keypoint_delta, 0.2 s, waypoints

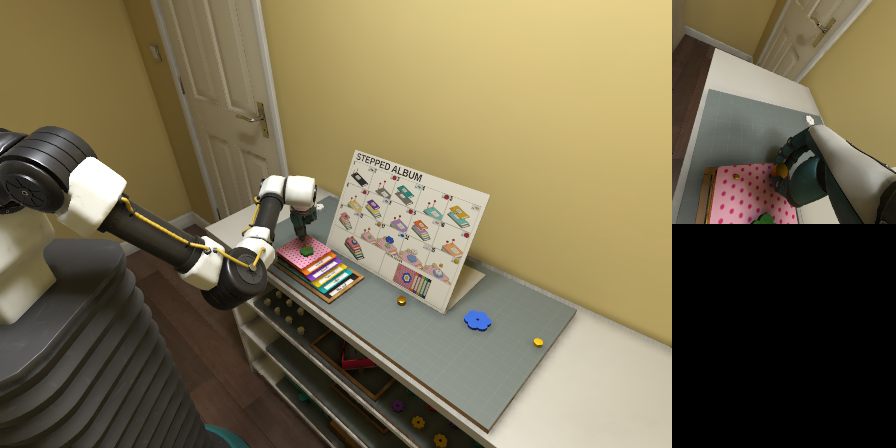R -158 674 967, 0 100 -1, -17 0 99, 12, tips 14 32 124, 24 60 126, 5 60 125, -9 40 59, -21 39 54. Base. Camera 1558, -5 56 83, 100 8 0

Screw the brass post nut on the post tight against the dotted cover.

R500500501491500512511500487t504523491i498488496m500489495r499501499l500501499 B501500500
